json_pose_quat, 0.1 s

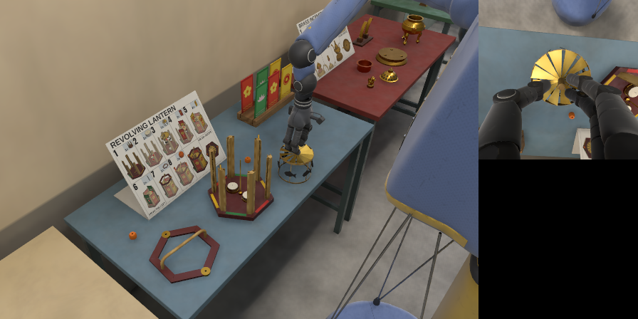R 575 -156 133, 0 0 -100, -2 100 0, 26, tips 0 -25 177, 15 24 179, -15 24 178. Base. Camera -2 899 1078, 48 -59 -65, -78 -63 0
{"arm": {"position": [0.575, -0.156, 0.133], "rotation": [0.002, 0.011, -1.000, 0.000], "gripper": 0.026, "thumb": [0.000, -0.025, 0.177], "index": [0.015, 0.024, 0.179], "middle": [-0.015, 0.024, 0.178]}, "base": [0.000, 0.000, 0.000]}

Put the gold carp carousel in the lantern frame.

{"arm": {"position": [0.574, -0.156, 0.131], "rotation": [0.001, 0.010, -1.000, -0.001], "thumb": [0.000, -0.025, 0.176], "middle": [-0.015, 0.024, 0.179]}}
